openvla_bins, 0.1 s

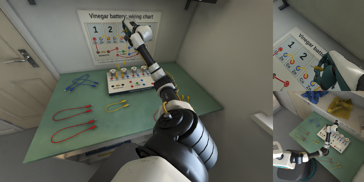R -85 -434 657, -41 -15 90, -36 -88 -31, 2, tips 18 34 106, 18 57 108, 7 45 63, -10 43 56, -22 42 51. Base. Head -50 45. Camera 1403, 5 -67 -74

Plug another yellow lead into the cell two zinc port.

135 131 125 124 141 125 0 128 128 128 128 128 128 128 128 128 128 128 128 128 128 128 128 128 128 128 128
